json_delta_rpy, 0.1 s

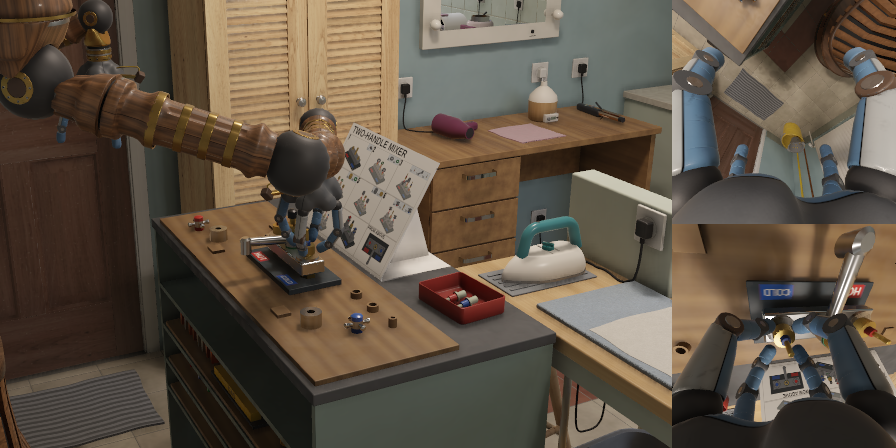R 660 -27 112, 0 21 -98, 67 72 16, 41, tips 0 -31 179, 31 0 179, 0 30 179, -31 -1 178. L 342 487 283, 0 0 -100, 0 -100 0, 195, tips 0 110 179, 110 0 179, 0 -110 179, -110 0 179. Base. Camera -133 -1830 884, 40 85 -35, 90 -43 -1

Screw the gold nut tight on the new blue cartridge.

{"right": {"position": {"x": -0.1, "y": 0.5, "z": 0.1}, "rotation": {"roll": -0.1, "pitch": -2.3, "yaw": 10.3}}}
